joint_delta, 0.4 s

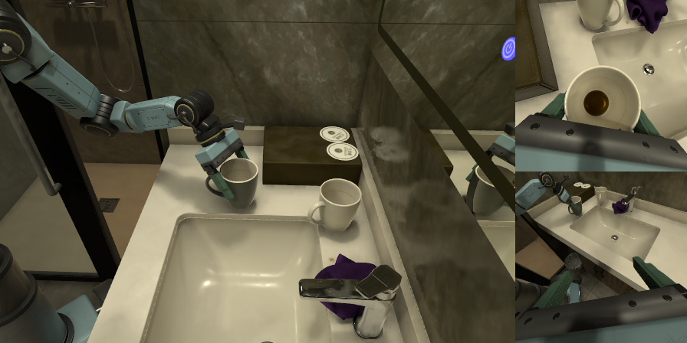R joints 46 41 -38 119 -91 72 -33, 408 -67 284, 10 78 -62, 99 -2 14, 110. L joints -20 26 41 114 -141 76 -5, 317 556 71, 55 15 -82, 28 -96 1, 88. Torso joints 354. Camera 820 148 622, -57 53 -62, 68 73 0

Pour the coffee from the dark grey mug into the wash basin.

R500500500500500500500500 L568508459526510575597490
